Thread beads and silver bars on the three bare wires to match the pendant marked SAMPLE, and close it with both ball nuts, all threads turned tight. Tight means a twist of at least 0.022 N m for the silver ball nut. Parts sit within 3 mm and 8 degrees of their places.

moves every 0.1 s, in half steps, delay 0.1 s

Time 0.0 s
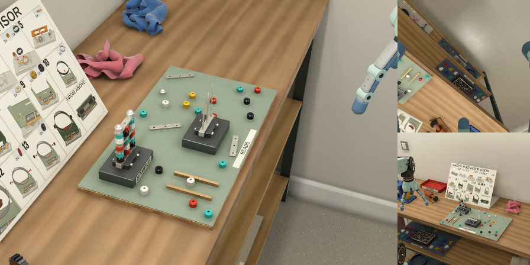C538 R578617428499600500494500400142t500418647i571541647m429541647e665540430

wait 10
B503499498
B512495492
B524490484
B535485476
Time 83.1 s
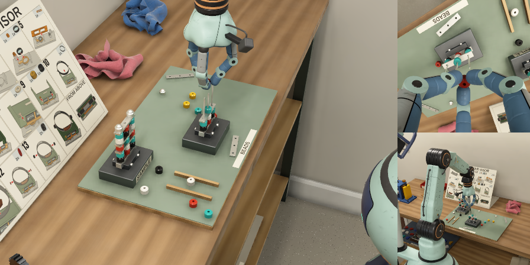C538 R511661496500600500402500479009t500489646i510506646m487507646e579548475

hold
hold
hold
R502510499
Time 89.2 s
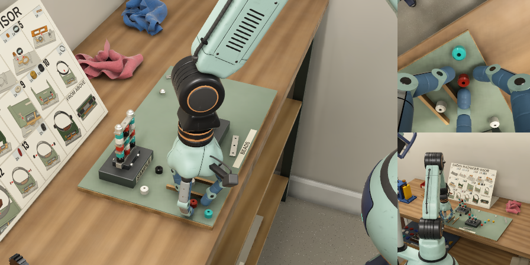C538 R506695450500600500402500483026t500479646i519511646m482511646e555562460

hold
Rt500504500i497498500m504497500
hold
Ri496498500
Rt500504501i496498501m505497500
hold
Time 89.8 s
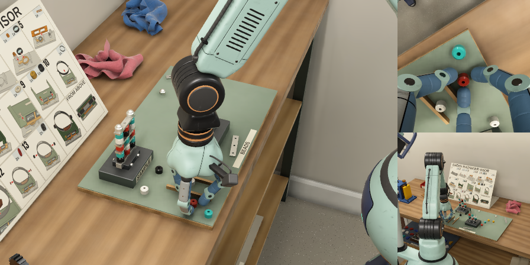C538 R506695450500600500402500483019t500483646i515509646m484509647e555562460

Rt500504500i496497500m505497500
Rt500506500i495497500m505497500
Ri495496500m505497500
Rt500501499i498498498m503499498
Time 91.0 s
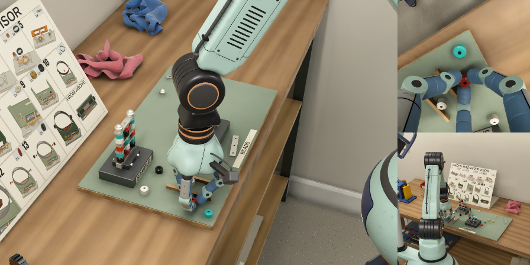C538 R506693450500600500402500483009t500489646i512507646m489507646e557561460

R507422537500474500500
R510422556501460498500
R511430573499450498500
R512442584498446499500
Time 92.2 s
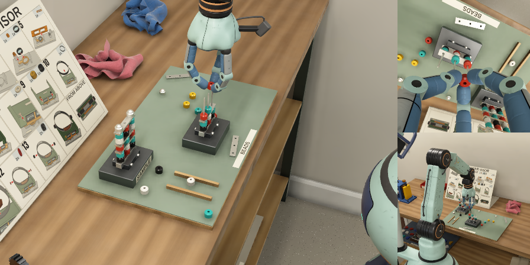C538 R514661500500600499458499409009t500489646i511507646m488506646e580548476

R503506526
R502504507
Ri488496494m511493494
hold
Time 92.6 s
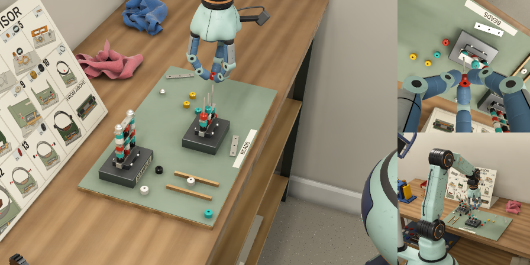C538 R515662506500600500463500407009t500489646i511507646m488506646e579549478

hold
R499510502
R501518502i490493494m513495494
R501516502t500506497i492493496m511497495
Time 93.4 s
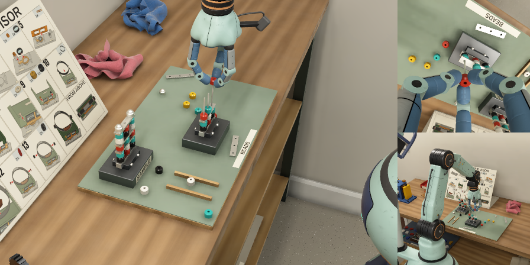C538 R515665507500600500463501407010t500488646i511508647m488507647e578549479

R500508500
R500506500
Rt500506497i491496495m510495495
hold
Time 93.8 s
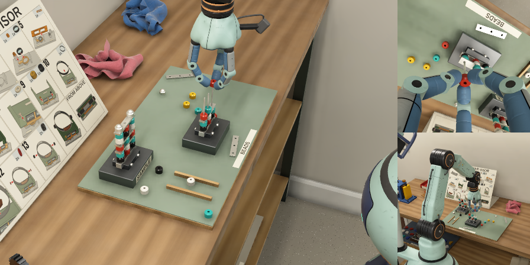C538 R515666507500600500463501407010t500488646i511507647m488507647e577550479

hold
R500522500i491495495
R500544500t500507497m511495495
R500554500m511495494
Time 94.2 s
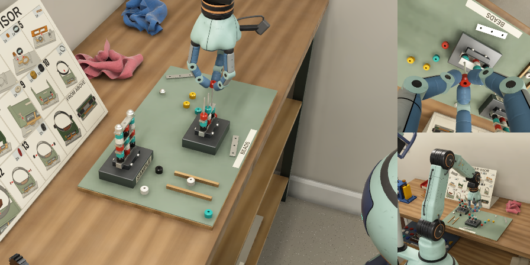C538 R515668507500600501463501407009t500489646i511508646m488507647e576550480

R500550500i490494495m512494494
R501530498t500507496
Ri489494494
hold
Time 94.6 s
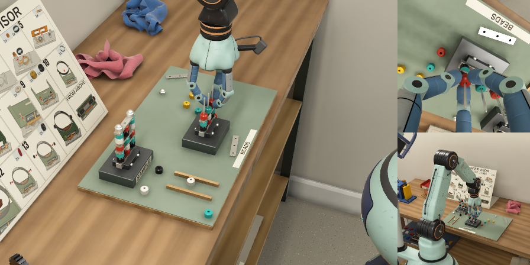C538 R515678507500600500463501407009t500489646i511507647m488506647e570554482

hold
Rt500504498i494497497m506497497
Rt500500501i500500501m501500500
Rt500498500i502501500m498501500
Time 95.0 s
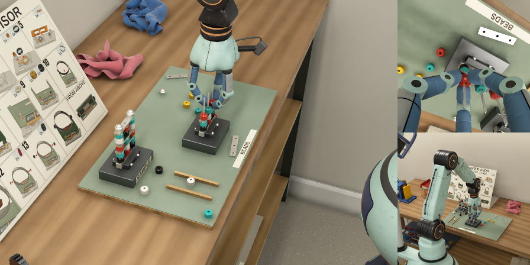C538 R515678507500600501463501407011t500488646i512508647m488507647e571554482

Rt500496500i504502500m497502500
Rt500493499i506503499m495503499
Rt500493500
Rt500496500i503501500m497502500
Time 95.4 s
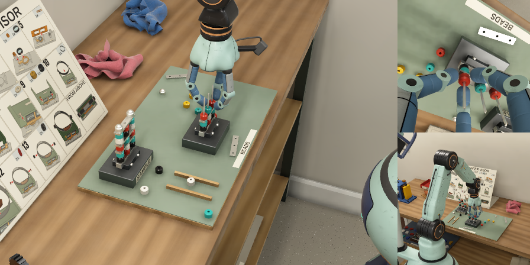C538 R515678507500600501463501407020t500482646i516510646m484509646e571554482

hold
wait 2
R500490500
R499472502
R499456502
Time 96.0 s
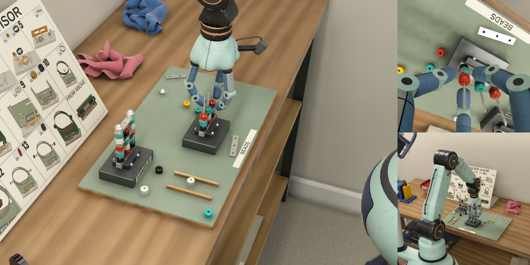C538 R515676507500600501463501407025t500480646i518511647m482510647e572553481

R500442500
R500436500
R500434500
R492454521498498499500
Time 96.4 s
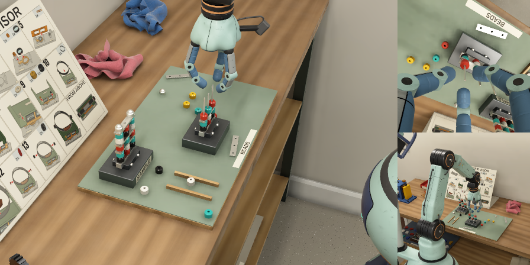C538 R515665507500600501463501407025t500480646i518511647m482510647e578549479

R477492556498494499500
R465522584500486500500
R460536595500474500500
R462542593500466500500
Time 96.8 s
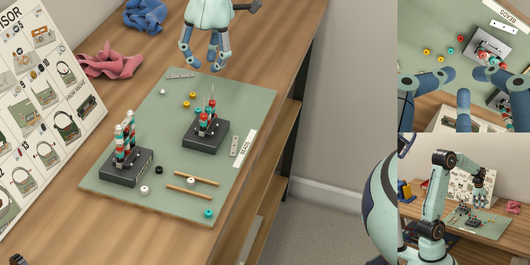C538 R509662520500600500470500405025t500480646i518511647m482510647e572554486

R463546591500464500500
R464548588501462502500
R464554588501462502500
R467560582502464501500
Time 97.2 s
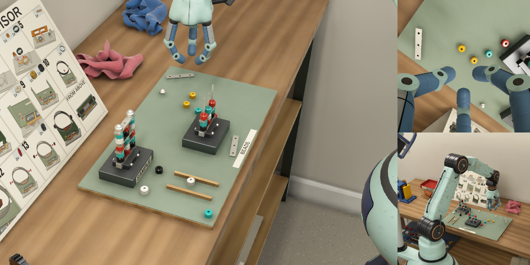C538 R502671537501600499494499400025t500480646i518510647m482510647e563563496

R469566577502466501500
R476562558501472502500
R486554536501484502500
R493538517
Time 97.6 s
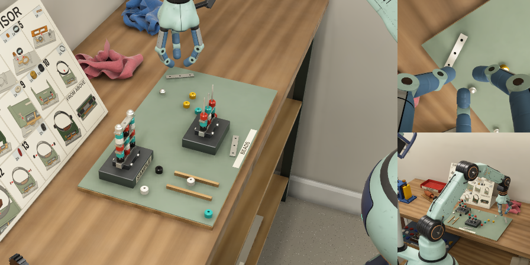C538 R496684553501600499519499402025t500480646i518510647m482510647e554578507

hold
R498504499
hold
hold
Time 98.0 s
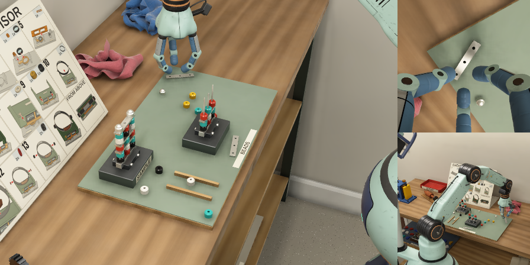C538 R495689556500600500521500402025t500480646i518510647m482510647e553581509

R500514500
R501528502500502500500
R502530501
R500522500
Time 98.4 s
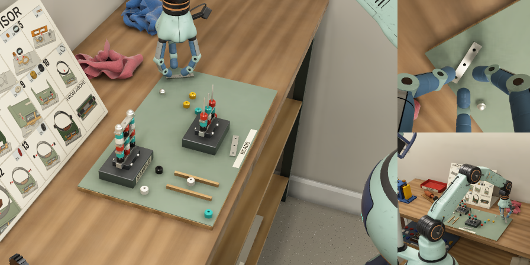C538 R495693556500600500520500402025t500480646i518510647m482510647e552584510

R500510500
R500504500
R500502500
hold
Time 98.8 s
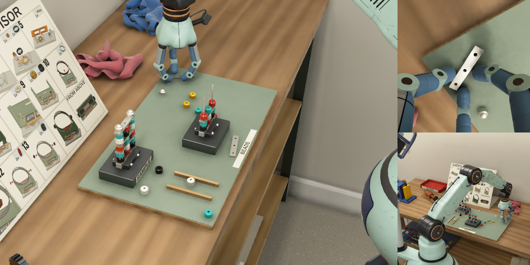C538 R495695556500600500520500402025t500480646i518510647m482510646e551584510

Rt500504500i496497500m504498500
hold
Rt500504500i495497500m504498500
Rt500504500i495497500m505497500
Rt500504500i495498500m505497500
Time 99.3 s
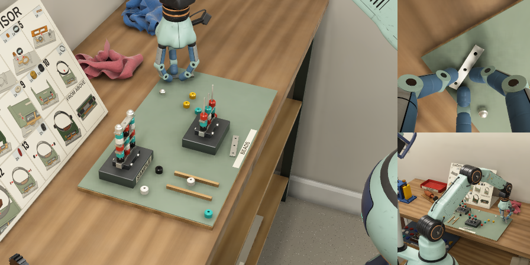C538 R495695556500600500520500402016t500485646i513507647m485509647e551584510

Rt500504500i495497499m505497499
Rt500499500i495497499m506497499
Ri495497500m505497500
Ri500499500m505497500
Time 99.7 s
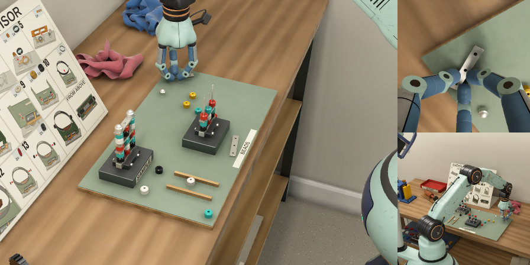C538 R495695556500600500520500402009t500486647i509506647m489507647e551584510

Rm505496499
Rm506496499
Rt500505498i492495496m507495496
R501502502t500506498m507495495
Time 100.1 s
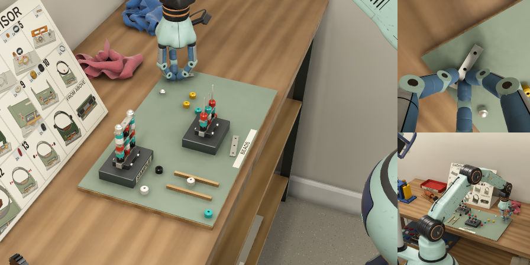C538 R495695556500600500520500402007t500485647i509505647m493505647e551584510

R501494502t500506498i491495496m507495495
R500482500500502500500t500504498i491495495m507495495
R503464488500506500500t500506497i491495494m508495494
R507452475500516500500i490494494m510495494
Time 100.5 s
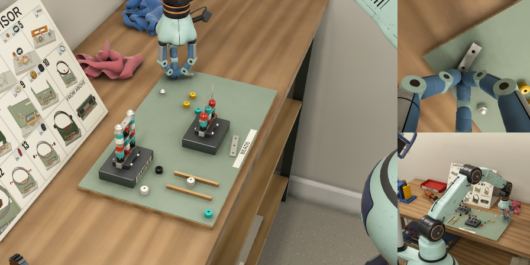C538 R495691555500600500518500402001t500487646i506503646m494503646e553581509

R513448458500542500500t500508496i489494493m511494493
R517448445501568498500i488493493m512494493
R521452437501586498500t500509495i487493492m513493492
R522456433500594500500t500510495i486492491m514492491
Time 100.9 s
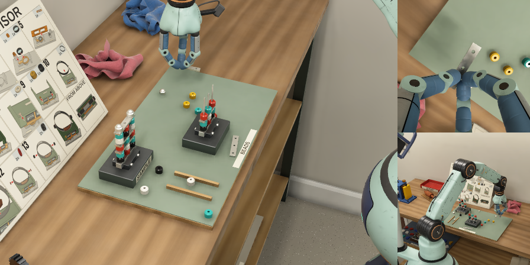C538 R498681545500600501480500402001t500487646i505503646m494503646e556573503

R523458430500598500500t500511494i486492490m515492490
R523460430501600498500t500512493i485491489m516491489
R522462427499602498500t500513493i484491488m517491488
R522466427498600499500t500514492i483490487m518490487
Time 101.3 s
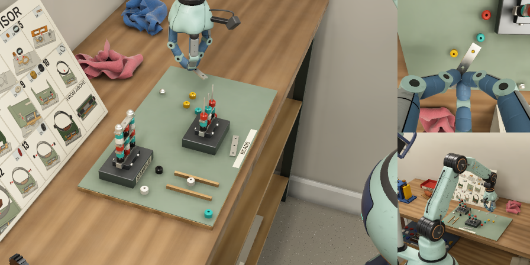C538 R503672530500600501419500441001t500487646i505503645m494503646e564561493

R524468428500600500500i482490487
R526470428500598500500t500515492i481489486m519489486
R523472432500584500500t500516491i480489485m520489485
R521478437499566498500t500517490i480488484m521488483
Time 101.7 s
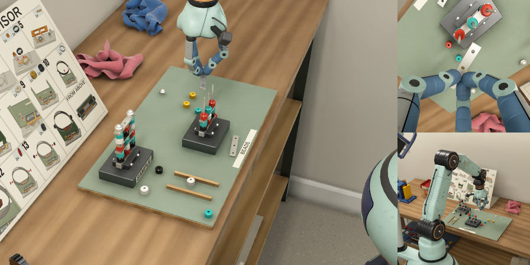C538 R509664512499600501402499518001t500487646i505503645m494503646e574552481

R515490452499538498500t500518490i479488483m522488483
R511498468498514499500t500519489i478487482m523487482
R505500483i477487481m524487481
R502502494t500520488i476486480m524486480
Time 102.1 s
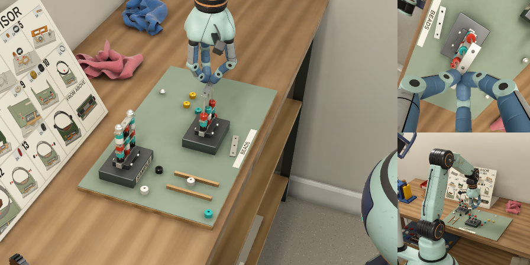C538 R512663504500600500406500534000t500487646i505503645m494503646e577549478

Rt500521487i475486479m525486479
R499502502i475485478m526485478
Rt500522486i474485477m527485477
Rt500523486i473484476m528485476
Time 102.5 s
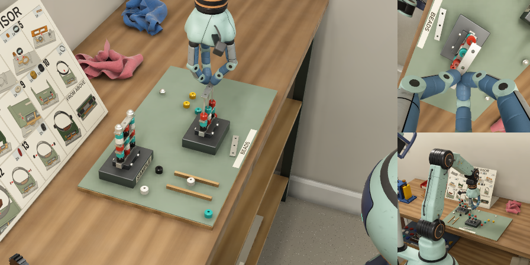C538 R512663504500600500406500534000t500487646i505503645m494503645e577549478

R500500500500502500500t500524485i472484475m528484475
R499504502m529484474
R499506502500502500500
R499506502
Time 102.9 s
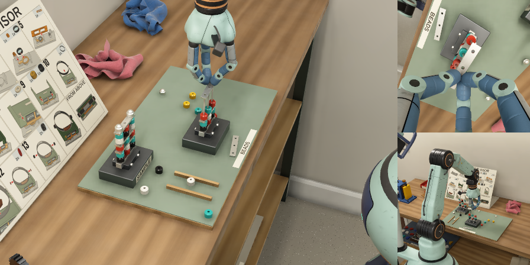C538 R512664504500600500406500535000t500487646i505503645m495503645e577550478

hold
R500502500
R500504500
R500508500
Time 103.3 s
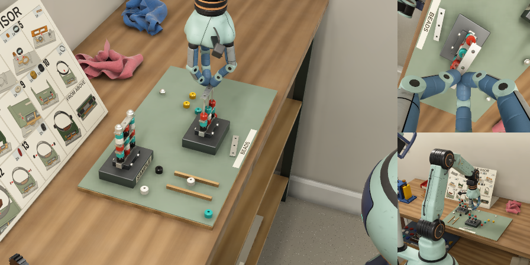C538 R512665504500600500407500536000t500487646i504503645m495503645e576550479

R500510500m528484474
hold
R499502502
hold
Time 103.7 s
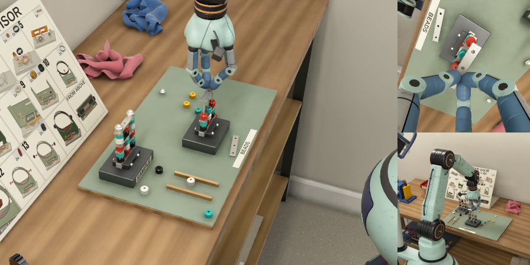C538 R512666504500600500407500536000t500487646i504503645m495503645e575550479

hold
R502516501
R502532501
R500538500
R500536500
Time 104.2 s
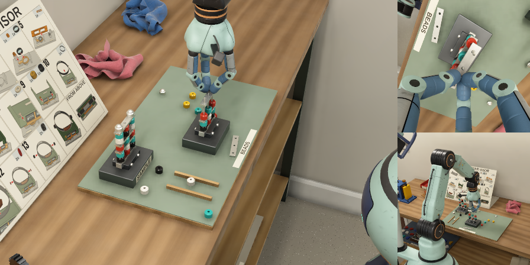C538 R512671504500600500407500536000t500487646i504503645m495503645e573552480

R502522501
hold
hold
R500500500i473484475m528484475
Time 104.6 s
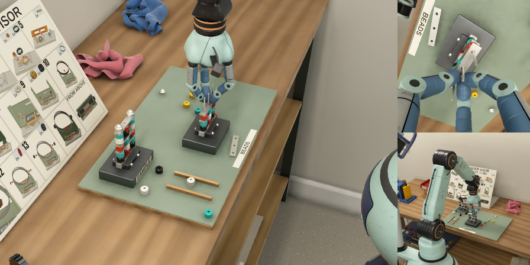C538 R512674504500600500407500536000t500487646i504503645m495503645e571553481

Rt500517489i481488483m520489483
Rt500504497i498498496m503498496
Rt500495500i510506501m490506501
Rt500493501i511506502m489506502
Rm491506502
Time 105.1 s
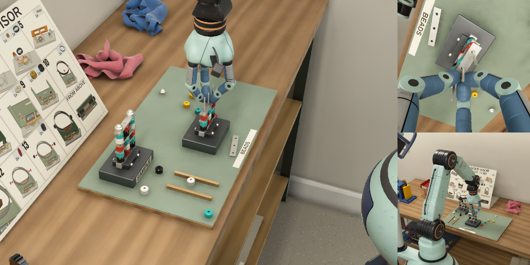C538 R512674504500600500407500536007t500485645i509505645m491505645e571553481

Rt500497501
hold
Ri501501500
hold
R500496500
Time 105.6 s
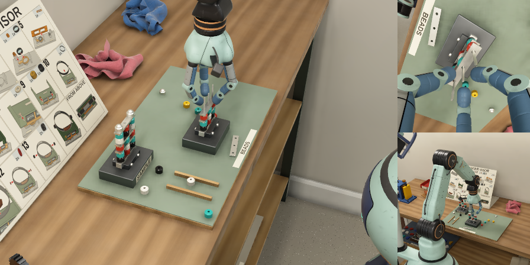C538 R512674504500600500407500536022t500480647i516509646m484510646e571553481

R500480500
R500462500
R500444500
R497438495
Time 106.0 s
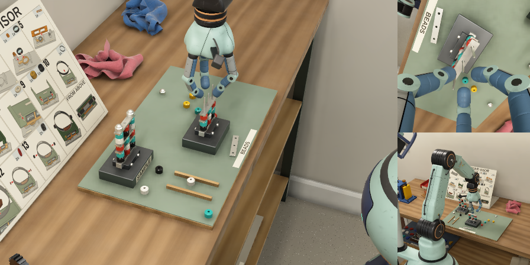C538 R512666504500600500407500536022t500480647i516510646m484510646e575550479

R477460469
R456492440
R446524425
R446544423
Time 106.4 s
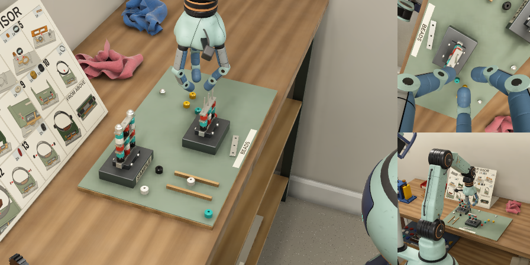C538 R505662495500600500407500536022t500480647i516510646m484510647e575550476

R450556426
R452562431500498500500
R455568436
R463570446
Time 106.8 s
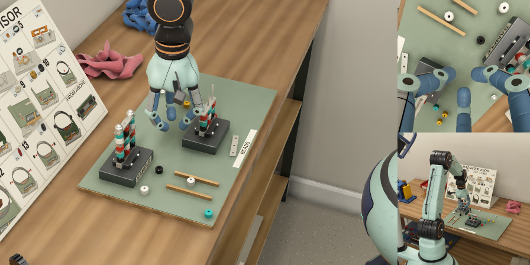C538 R494675479501600500406501535022t500480647i516510646m484510647e563557473

R475564462
R486548482
R496526493
R501508498499500502500
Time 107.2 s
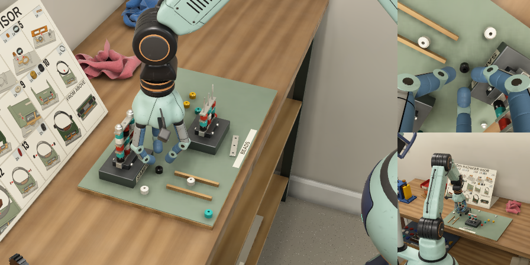C538 R489688472501600500406501535022t500480647i516510646m484510647e552565470

hold
hold
R500516500
R500530500
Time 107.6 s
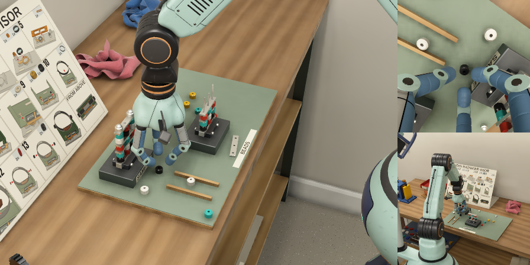C538 R489688472500600500406500535022t500480647i516510646m484510647e552565470

R500528500
R500520500
R500510500
hold
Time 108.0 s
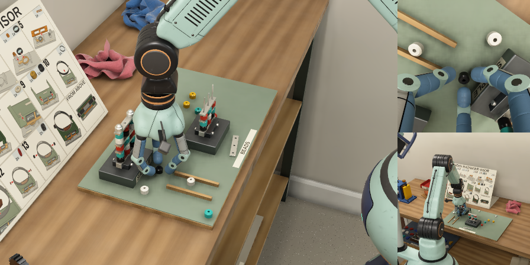C538 R489693472500600500406500535022t500480647i516510646m484510647e549568470

R501500496
R503500490
R501500488
R501500490
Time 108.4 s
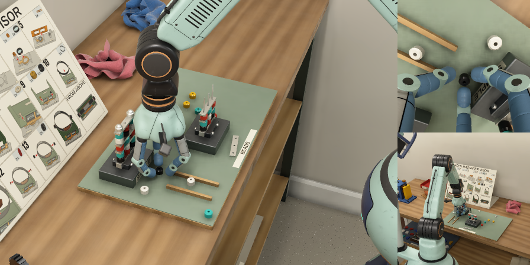C538 R490694471500600500406500535022t500480647i516510646m484510647e549568469

R502500494
R501502498
R499506502
R498510506
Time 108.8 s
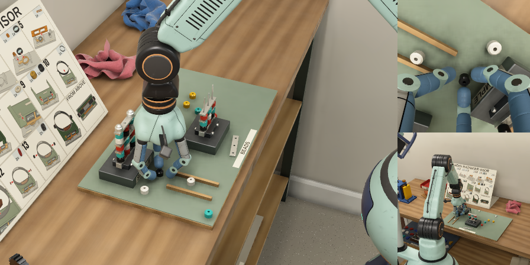C538 R490694470500600500406500535022t500480647i516510646m484510647e549568469

R498508506
hold
hold
Rt500505500i496498500m504498500
hold
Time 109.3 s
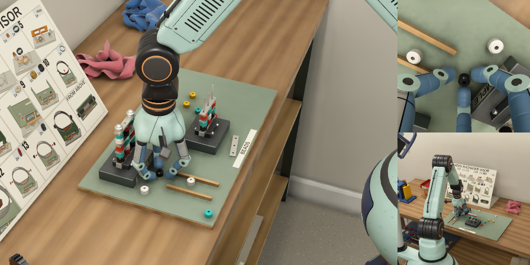C538 R490695471500600500406500535022t500481647i516509646m484510646e548569469

Rt500505500m504497500
Rt500505500i496498500m504497500
Rt500505500i496498500m504497500
Rt500501500i500499500m501499500
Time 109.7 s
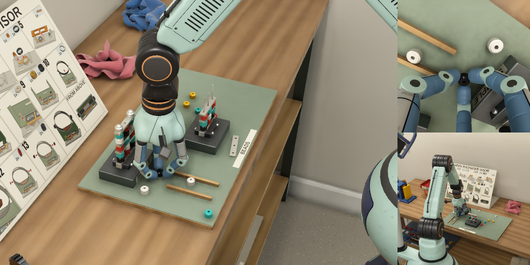C538 R490695471500600500406500535012t500487647i512508647m488508647e548569469

Rt500503498i496497497m505497497
Rt500507496i491495494m509494494
R500498500t500509495i489494493m511493493
R500472500i490494494m510494494
